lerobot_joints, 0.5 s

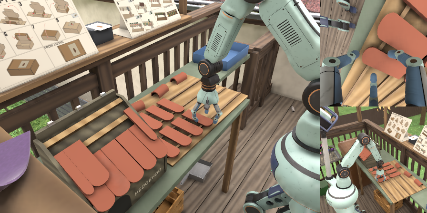R joints 20 30 123 9 20 -10, 359 -137 52, 0 0 -100, 95 -31 0, 76, tips 0 -46 147, 40 23 147, -40 23 147. Torso joints 275. Base. Camera 166 743 728, 36 -74 -57, -91 -40 -4
{"j1.pos": 19.6, "j2.pos": 29.8, "j3.pos": 123.3, "j4.pos": 8.8, "j5.pos": 19.6, "j6.pos": -9.8, "grip.pos": 53, "thumb_x.pos": 0.0, "thumb_y.pos": -46.1, "thumb_z.pos": 147.0, "index_x.pos": 40.1, "index_y.pos": 23.0, "index_z.pos": 146.7, "middle_x.pos": -39.6, "middle_y.pos": 22.8, "middle_z.pos": 146.8, "t1.pos": 275.5, "forward.pos": 0.0, "left.pos": 0.0, "turn_left.pos": 0.0}

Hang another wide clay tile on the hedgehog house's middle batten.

{"j1.pos": 19.5, "j2.pos": 33.6, "j3.pos": 122.3, "j4.pos": 10.2, "j5.pos": 16.8, "j6.pos": -11.5, "grip.pos": 36, "thumb_x.pos": 0.0, "thumb_y.pos": -37.4, "thumb_z.pos": 146.5, "index_x.pos": 35.7, "index_y.pos": 21.0, "index_z.pos": 146.6, "middle_x.pos": -35.1, "middle_y.pos": 20.8, "middle_z.pos": 146.7, "t1.pos": 275.5, "forward.pos": 0.1, "left.pos": 0.0, "turn_left.pos": 0.0}
